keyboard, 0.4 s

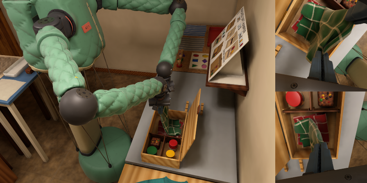R 40 914 879, 4 99 10, -100 3 7, 3. L 68 918 969, -4 99 -10, -99 -5 -10, 3. Base. Camera 1129, -6 65 76, 100 10 0

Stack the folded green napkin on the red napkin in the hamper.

R> a47 f38 w11 z2 L> a48 f39 w12 x1
